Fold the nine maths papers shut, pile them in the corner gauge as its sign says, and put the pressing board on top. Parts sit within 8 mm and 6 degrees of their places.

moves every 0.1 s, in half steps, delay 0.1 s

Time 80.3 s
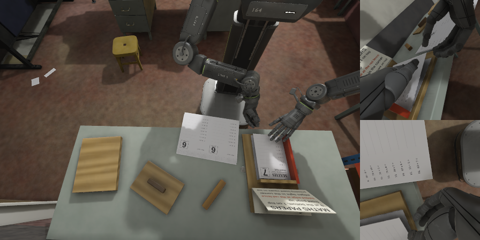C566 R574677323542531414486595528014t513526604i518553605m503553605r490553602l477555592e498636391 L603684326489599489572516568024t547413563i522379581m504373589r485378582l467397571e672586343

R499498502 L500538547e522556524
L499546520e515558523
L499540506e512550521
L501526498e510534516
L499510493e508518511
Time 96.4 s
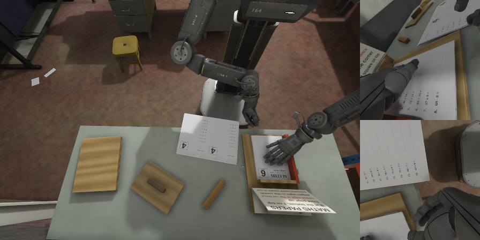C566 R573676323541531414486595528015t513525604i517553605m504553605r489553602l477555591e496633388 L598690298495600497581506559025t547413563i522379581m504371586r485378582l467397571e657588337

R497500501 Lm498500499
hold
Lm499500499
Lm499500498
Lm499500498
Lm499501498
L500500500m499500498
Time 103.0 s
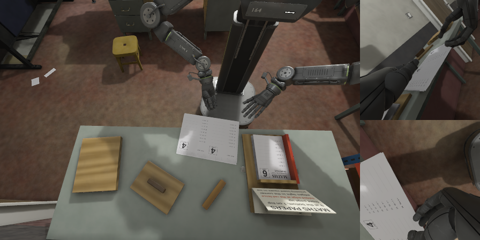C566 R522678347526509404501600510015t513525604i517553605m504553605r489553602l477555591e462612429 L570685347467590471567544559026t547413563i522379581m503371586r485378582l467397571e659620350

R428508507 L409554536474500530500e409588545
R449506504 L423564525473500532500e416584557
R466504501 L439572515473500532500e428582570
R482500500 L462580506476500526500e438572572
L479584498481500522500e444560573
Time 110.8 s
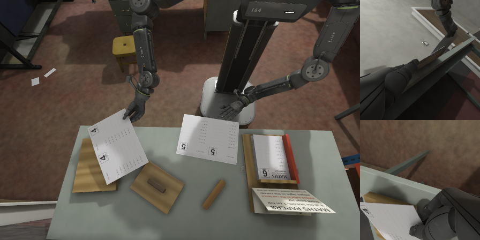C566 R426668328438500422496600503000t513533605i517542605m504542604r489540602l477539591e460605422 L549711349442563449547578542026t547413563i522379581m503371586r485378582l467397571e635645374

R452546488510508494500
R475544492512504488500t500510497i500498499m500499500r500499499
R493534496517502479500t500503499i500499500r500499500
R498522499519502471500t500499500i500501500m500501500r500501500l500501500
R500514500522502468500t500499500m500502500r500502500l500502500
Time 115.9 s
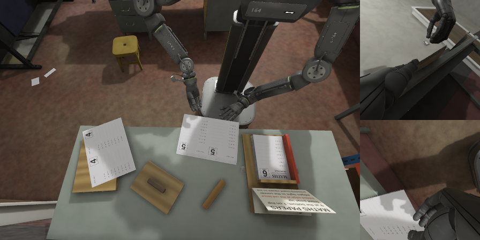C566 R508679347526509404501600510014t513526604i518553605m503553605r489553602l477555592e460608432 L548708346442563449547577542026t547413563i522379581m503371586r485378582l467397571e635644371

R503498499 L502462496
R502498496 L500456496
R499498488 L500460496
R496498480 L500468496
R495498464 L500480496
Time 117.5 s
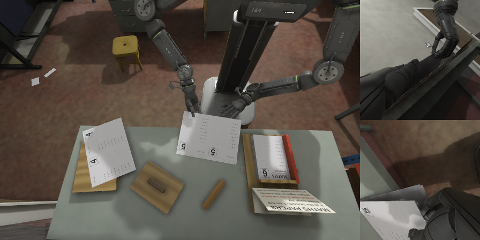C566 R506679337526509404501600510007t513529604i518550605m503548605r489548602l477550592e461610426 L548699345441563449547578542026t547413563i522379581m503371586r485378582l467397571e641641367

Ri500496500m500495500l500495500
Rt500504500i500496500
Rt500504500i500496500
Rt500500499i500496500r500499500l500499500
Rt500504498i499499499m500497498r500496500l500496500
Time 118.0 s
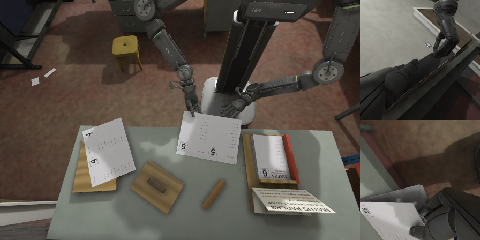C566 R506679337526509404501600510000t513533605i518545605m503544606r489542603l477544592e461610426 L548699345441563449547578542026t547413563i522379581m503371586r485378582l467397571e641641367

Rt501509497i499497498m500496498
Rt501513496i499497498
Rr501498499
R502496501i500494498m501496498r501498499
R502492501t501510496 L502500501
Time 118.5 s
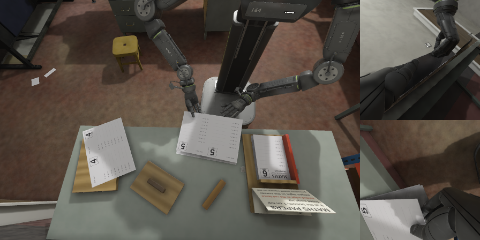C566 R506679337526509404501600510000t513535604i517545605m503542605r489539603l477540592e461610426 L548699345441563449547578542026t547413563i522379581m503371586r485378582l467397571e641641367

R502484501495500502500 L502502501
R501474503490500502500m500496498 L503506499
R502456505487500505500 L505506494
R503442508486500506500 L511504486
R504442511488500507500 L518498473502500496500
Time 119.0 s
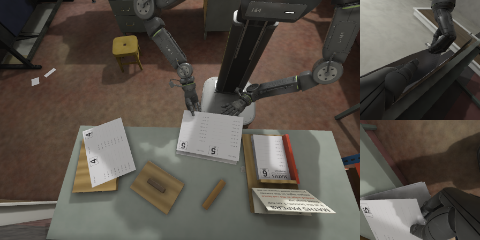C566 R506674337526504403499600504000t513534604i518545605m504542605r490539603l477540592e460607428 L548700344441563449547578542026t547413563i522379581m503371586r485378582l467397571e641641367

R505450509489500508500 L525494463505498494500
R504466506 L532488449510498489500
R503478504 L536486444511496487500
L527486458509498491500
R502494501
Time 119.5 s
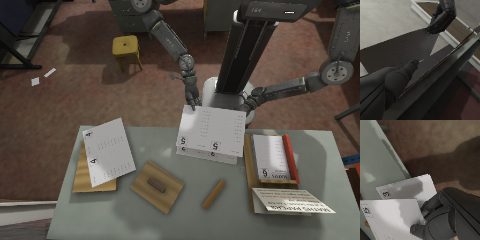C566 R506665338526500403495600499000t513534604i518545605m504542605r490539603l477540592e459603430 L554699335447569452552572546026t547413563i522379581m503371586r485378582l467397571e647636362

L505496494
Rt499510496 Le496496494
hold
hold
hold
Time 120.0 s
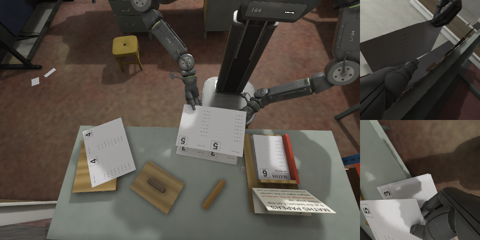C566 R506665338526500403495600499000t513534604i518545605m504542605r490539603l477540592e459603430 L555698333447571453552571548026t547413563i522379581m503371586r485378582l467397571e648635360

R517494497499498502500 L519474498503498495500
R536490491499496502500 L538448494507498490500
R558486482501496503500 L562426488510498489500
R574484476501494503500 L579420485512498490500e595430473
R586482471501494503500 L592416480512498490500e600418478
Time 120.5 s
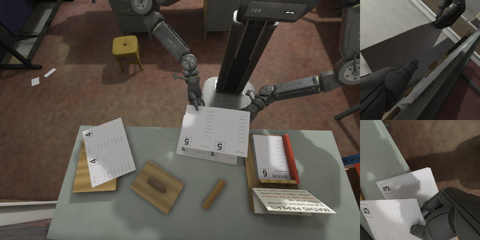C566 R512664336527500404494600499000t513534604i518545605m504542605r490539603l477540592e460608426 L562690332452575455555566551026t547413563i522379581m503371586r485378582l467397571e660627357

R593482470500492504500 L600414478512498488500
R595484469500492504500 L605412476511500487500
R598486468500492504500m500497499e540550431 L604408473511500487500
R598488468501492503500 L597404470512500488500
R598492468501492503500 L586400464512500488500
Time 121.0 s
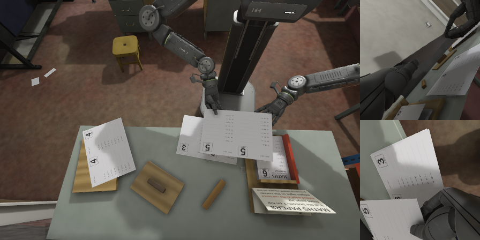C566 R533660329533501406491600498000t513534604i518545605m503542605r490539603l477540592e468619413 L584671326460583462561555557026t547413563i522379581m503371586r485378582l467397571e683606357

R596496467501492503500 L569400463512500490500
R598498468500494504500 L552406463510500489500
R597500470500492504500 L530418466512502490500e519412498
R596502471500492504500 L516432468512504488500e493396474
R597502470501492503500 L506454465511504487500
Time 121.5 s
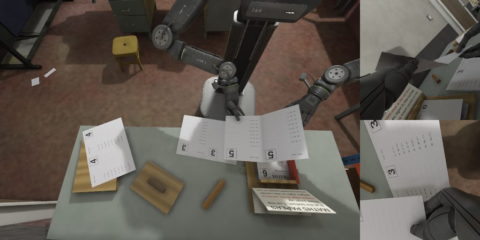C566 R554660321538503407488599498000t513535604i518545605m503542605r490539602l477540592e482629399 L597651318467589470565545561026t547413563i522379581m503371586r485378582l467397571e691585358

R595504469501492503500 L501474461511506487500e451390449
R596506467503492504500 L499500457511506487500e442416450
R590512466502494505500 L497522456510506485500
R574528472505496504500 L495550460510508485500
R552542476505498504500 L493570465510508485500
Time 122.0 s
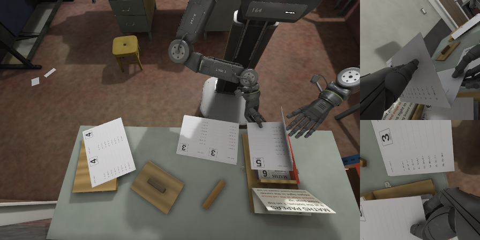C566 R575662313543505410486599498000t513535604i518545605m503542606r490539602l477540592e499634387 L598650310474594479572533561026t547413563i522379581m503371586r485378582l467397571e681570348

R529548485505498503500 L485578477511508487500
R513546491505498503500 L480574486509508486500
R506546492507500504500 L482558496511506486500
R504546491509500504500 L488540503512504484500
R504538491511500505500 L494526504509504486500
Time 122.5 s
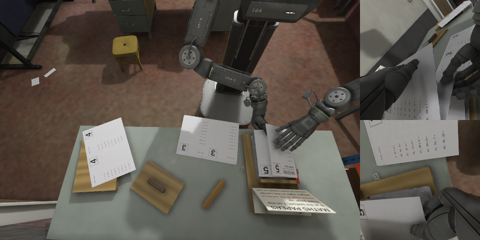C566 R581673310543510410483599503000t513534604i518545605m503542606r490539602l477540592e506635384 L595666306483598489578520559026t547413563i522379581m503371586r485378582l467397571e668573341

R504528493514500507500t499507498i499495498m500498499 L496518503507504490500
R505516494516500508500t500502499i500498499m500499499 L498512504
R504508495521500508500t500499500i500501500m500501500r500501500l500501500 L498506504502500496500
R504504497525502503500t500499500i500501500m500502500r500502500l500502500 L501502503
R504502497530504499500t500498500i500502500m500502500r500503500l500503500
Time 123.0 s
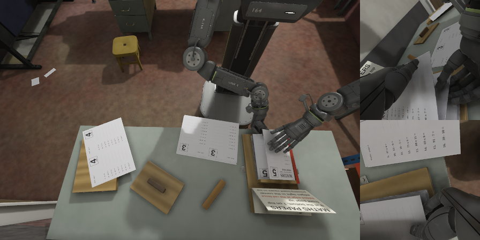C566 R582679308542523412478596515000t513533604i518546605m503542605r490539602l477541592e509633380 L594669306489599493580513558026t547413563i522379581m503371586r485378582l467397571e663572338

R505502498532506493500t500498500i500502500m500503500r500503500l500503500
R510500503530506493500t500494500i500506500m500507500r500507500l500505500 L499500502
R522498515524506496500t500494500m500509500r500508500l500511500 L499502502
R532498529518502500500l500509500 L499504502
R541498544r500507500l500505500e529514505 L500504500
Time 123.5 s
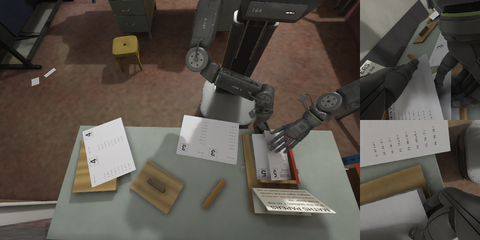C566 R585680309540540417482592535011t513527604i518552605m503549605r490547602l477550592e513631376 L595670306489599493580513558026t547413563i522379581m503371586r485378582l467397571e663572338

R538498554l500504500 L500512500501500498500
R519496556496500498500 L499538497
R501492554489500495500 L497568496
R485492544487500494500 L498584495504500493500
R477490533489500495500 L503584495508500488500
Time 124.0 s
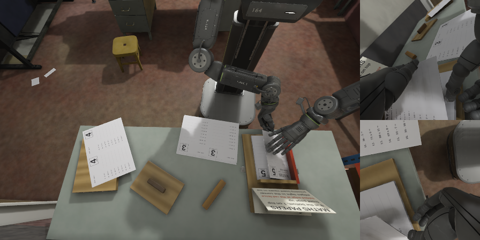C566 R590679320540539417483592535014t513526604i518553605m503553605r490553602l477555592e512635381 L595678305490599494580512558026t547413563i522379581m503371586r485378582l467397571e661580337

R471492524491500496500 L509564495
R465492516493500496500 L514542494
R461492512495500497500 L513520491
R456492508494500499500 L511508483
R448492501 L505502476m500502502e487504496
